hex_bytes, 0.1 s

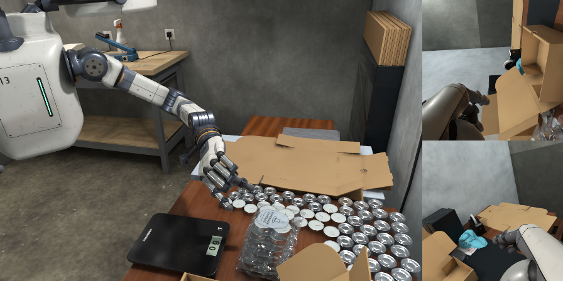R -376 239 364, 80 60 -3, 1 -7 -100, 96, tips 15 -12 123, 21 106 124, 4 106 125, -13 107 122, -28 104 102. L 29 389 499, 68 52 -52, 45 28 85, 72, tips 15 12 123, 15 -106 124, 6 -44 74, -10 -40 66, -21 -39 60. Camera 570, -3 46 89, 100 8 0

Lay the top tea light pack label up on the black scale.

80080080080080080000080080080080080080080080080080080080080080080081285883A75781989F40D800800800800800800800800800800800800800800800
